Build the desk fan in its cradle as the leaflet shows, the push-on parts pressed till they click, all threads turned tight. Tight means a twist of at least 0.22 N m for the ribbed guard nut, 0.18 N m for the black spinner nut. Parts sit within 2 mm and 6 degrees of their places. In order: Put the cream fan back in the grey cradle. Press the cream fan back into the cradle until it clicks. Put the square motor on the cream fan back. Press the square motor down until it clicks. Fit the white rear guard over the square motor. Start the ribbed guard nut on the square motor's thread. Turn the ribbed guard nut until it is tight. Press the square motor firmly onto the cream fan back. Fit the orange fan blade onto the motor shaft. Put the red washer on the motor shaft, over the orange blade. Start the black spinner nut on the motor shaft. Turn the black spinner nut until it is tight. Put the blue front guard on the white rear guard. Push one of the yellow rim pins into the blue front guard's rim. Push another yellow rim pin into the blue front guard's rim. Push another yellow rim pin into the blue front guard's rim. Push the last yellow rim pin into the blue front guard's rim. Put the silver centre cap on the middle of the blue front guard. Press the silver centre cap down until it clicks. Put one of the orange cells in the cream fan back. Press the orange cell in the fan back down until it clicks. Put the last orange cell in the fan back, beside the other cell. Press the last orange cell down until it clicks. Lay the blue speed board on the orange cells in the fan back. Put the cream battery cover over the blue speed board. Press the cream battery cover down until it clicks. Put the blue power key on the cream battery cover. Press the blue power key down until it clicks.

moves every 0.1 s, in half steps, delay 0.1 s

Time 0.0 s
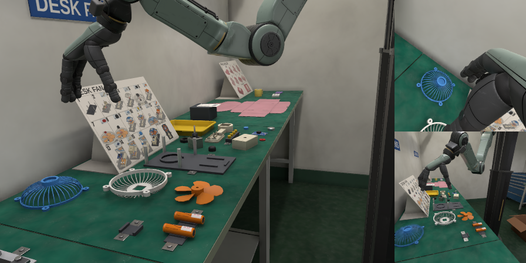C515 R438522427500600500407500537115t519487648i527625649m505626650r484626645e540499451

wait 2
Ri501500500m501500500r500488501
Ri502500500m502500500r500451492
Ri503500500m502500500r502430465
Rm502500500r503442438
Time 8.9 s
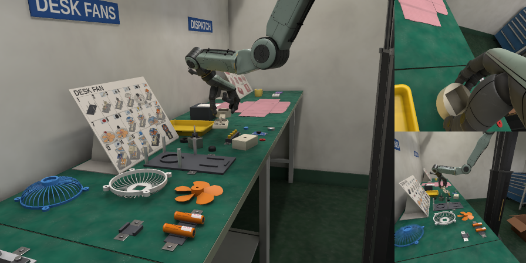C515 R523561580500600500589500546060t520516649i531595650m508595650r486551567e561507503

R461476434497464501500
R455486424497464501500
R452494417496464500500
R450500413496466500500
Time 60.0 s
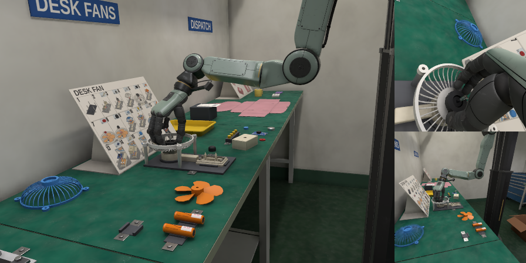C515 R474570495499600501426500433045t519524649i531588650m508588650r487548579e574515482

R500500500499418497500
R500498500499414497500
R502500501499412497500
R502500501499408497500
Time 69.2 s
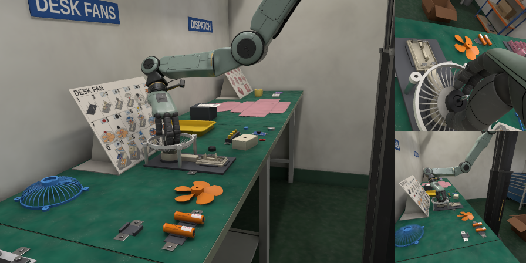C515 R474570495499600500535500406045t519524649i531588650m508588650r487548579e539499493

hold
hold
R502500501500502500500t500503500i500497500m500499501
R500500500500504500500t500506500i500494500m500496501
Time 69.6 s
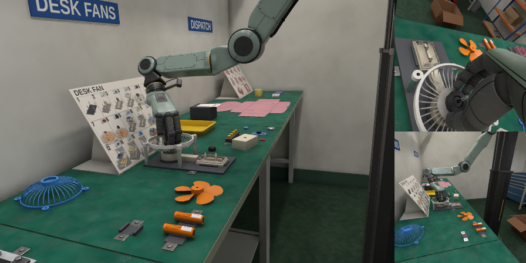C515 R475570495500600500534500406044t519524649i531587650m508588650r487548579e539499493

Rt500506500m500495500
Rt500501500i500494500m500494500
Ri500494500m500494500
Ri500499500m500498500
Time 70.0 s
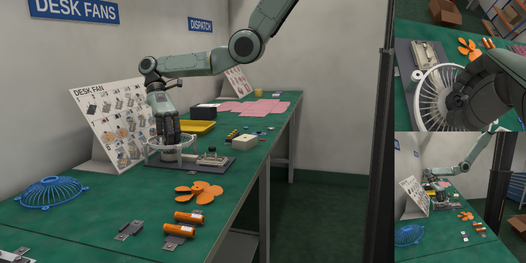C515 R475570495500600500533500406037t519526649i531581651m508582651r487548579e539499493

Rt500508499i499498499m500499499
R499502502500502500500t501513497i499496498m500498498r500501497
Rt501515497i499494498m500495498r500500496
R500500500
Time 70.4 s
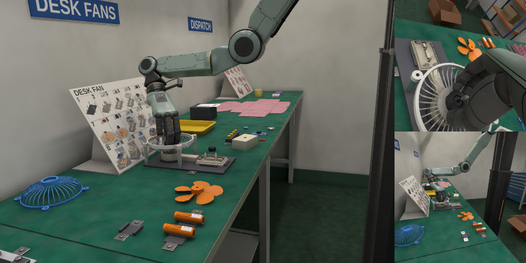C515 R474570495500600500532500405035t519528649i531582650m508582650r487549576e539499494

R500498500500506500500i499493499r500500497
R500498500500518500500r500500497
R500500500500546500500r500500497
R500500500500574500500r500501497
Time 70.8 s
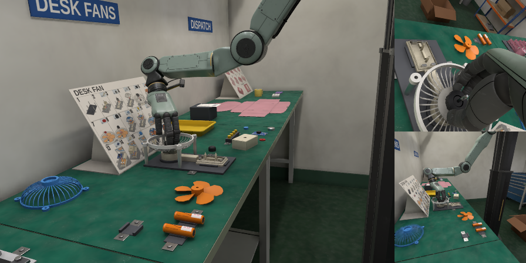C515 R474570495501600500507500400035t519528649i531582650m508582650r487549572e544502493

R500500500500588500500r500501497
R500500500501592503500
R500500500501590503500r500501497
R500500500499586502500
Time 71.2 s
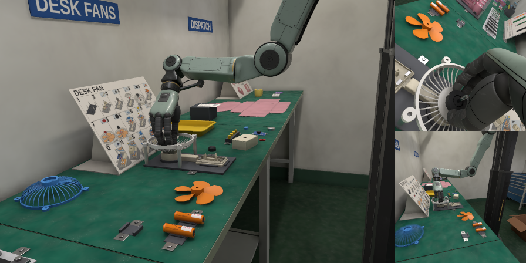C515 R474570495501600500443500418035t519528649i531581650m508582650r487550569e563511488

R499500502502582501500
R499500502502576501500r500502499
R499500502501568503500
R499500502502564501500
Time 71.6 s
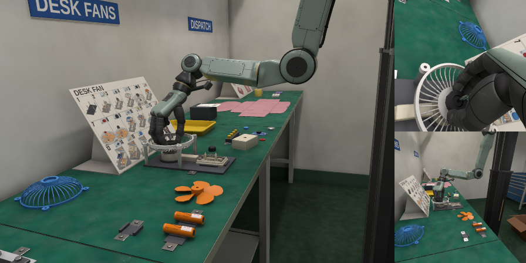C515 R474570495500600499410500456035t519528649i531581650m508582650r487552567e578516480

R499500502502562501500
R499500502502556501500
R499500502502554501500
R499500502502554501500
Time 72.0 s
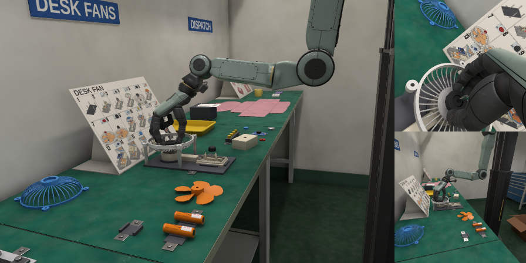C515 R474571495500600500400500499035t520528649i531581650m508582650r487552567e586517476

R499500502500552500500
R499500502500552500500
R499500502500552500500
R501500503500552500500
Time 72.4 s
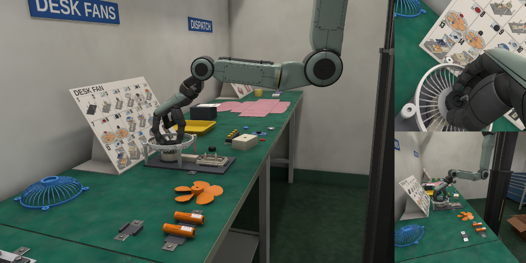C515 R474571495500600499410500543035t520528649i531581650m508582650r487552567e589517474

R501500503500554500500
R499500502501556498500
R499500502501558498500
R501500503501560498500
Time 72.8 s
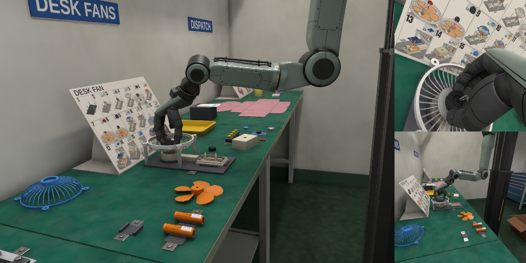C515 R474571495499600500436500577035t520528649i531581650m508582650r487552567e584517474

R502500501501566498500
R502500501501570498500
R501500503499574497500
R501500503499580497500
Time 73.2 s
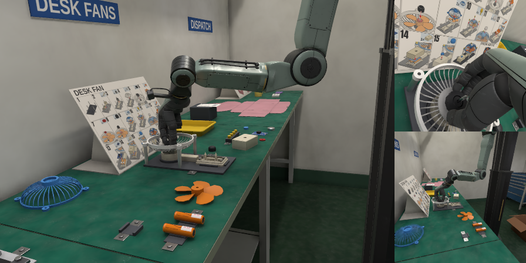C515 R474571495499600500485500599035t519528649i531581650m508582650r487552567e572515472

R502500501499586497500
R502500501499586497500
R502500501498582496500
R503500502498552496500
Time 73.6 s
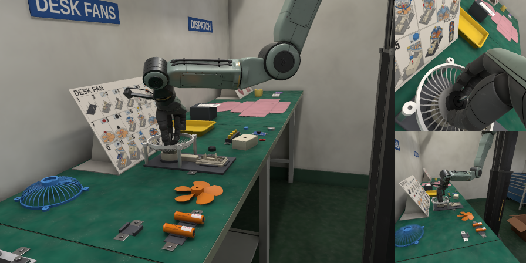C515 R474571496499600500540500592034t518528649i531581650m508582650r487552567e552508471

R503500502499520497500
hold
Rt504513497
Rt503511498i500496499m500496499
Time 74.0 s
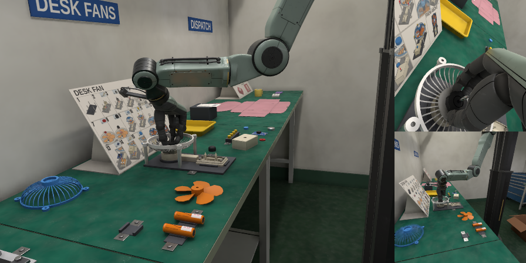C515 R474571496499600501548500588035t519527649i531580650m508582650r487552567e549507471

R502500501497498498500t501504500i500498500m500499500
R502500501498496499500t499500500i500501500m500501500
R502500501498496499500t499500500
Rt499500500i500501500m500501500
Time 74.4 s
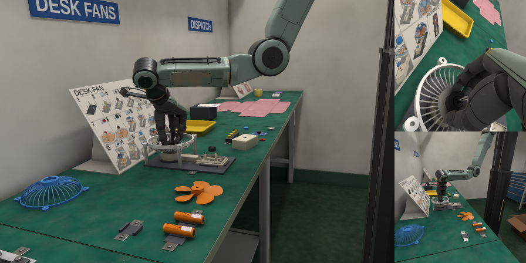C515 R474571496499600500546500589038t519525649i531581650m508583650r487552567e550507471

R501502498501492498500i500501500m500502500
R501500498501484498500t500498500i500503500m500503500
R503500499498456499500t500496499i500507500m500505500r500499503
R500500500497428501500t501497499r500498506
